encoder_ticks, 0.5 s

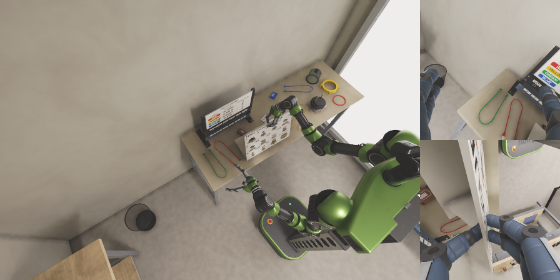R joints 0 31 84 19 -87 -157, 659 -118 1128, -20 50 -84, -96 9 28, 0, tips 0 -12 143, 12 2 145, -12 1 144. L joints 34 -18 144 57 -63 75, 488 368 1259, 85 36 -39, 48 -83 28, 126, tips 0 75 145, 12 -74 147, -12 -74 147. Torso joints 781. Base. Camera 223 665 2552, 38 -24 -89, -60 -80 -5
2050,2405,3009,2265,1061,265,0,0,-12,143,12,2,145,-12,1,144,2440,1848,3687,2702,1329,2899,126,0,75,145,12,-74,147,-12,-74,147,781,0,0,2048

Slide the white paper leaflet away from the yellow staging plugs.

2058,2358,3179,2224,964,365,0,0,20,123,12,-26,126,-12,-25,127,2439,1848,3687,2702,1329,2899,126,0,75,145,12,-74,147,-12,-74,147,781,0,0,2048
